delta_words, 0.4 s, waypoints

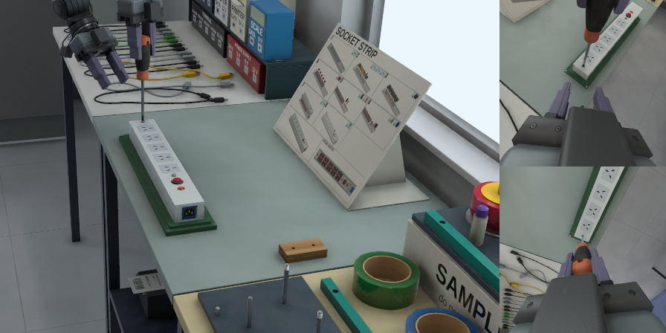R -209 561 1684, 5 100 -4, -59 -1 -80, 32. L -284 654 1746, 54 71 -46, -65 0 -76, 46. Base. Camera 786, 2 44 90, 100 -5 0

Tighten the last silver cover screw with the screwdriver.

R left 1 down 4 near 2 cw 55 close 31 L near 1 tipaway 0 B500500500
